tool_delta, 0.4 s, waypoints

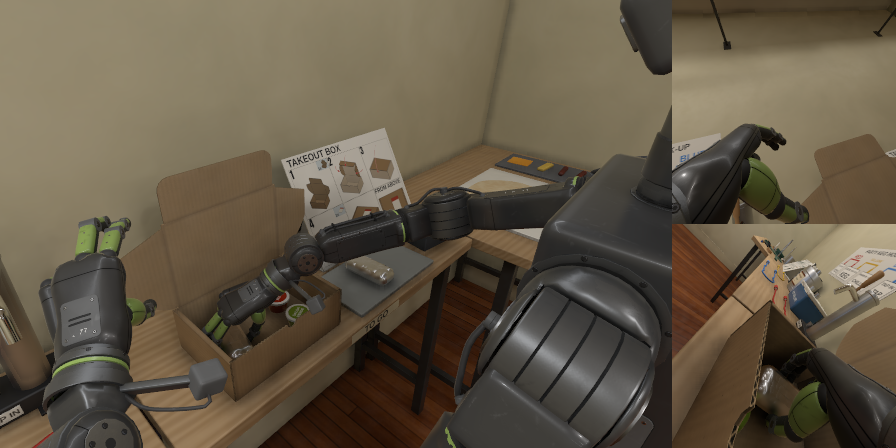R -188 583 574, -30 95 6, -81 -22 -54, 50, tips 15 13 124, 24 78 125, 6 78 125, -10 42 56, -22 42 51. L -238 284 394, -17 34 92, 30 91 -28, 89, tips 15 5 124, 24 -99 125, 6 -99 125, -10 -40 66, -21 -39 60. Base. Camera 1412, 1 49 87, 100 -2 0

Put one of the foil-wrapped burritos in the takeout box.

R497499489500500500515t500488500i500512500m500513500r500499502l501499501 L500500500500500500499t500500500i500500500m500500500r500500500l500500500
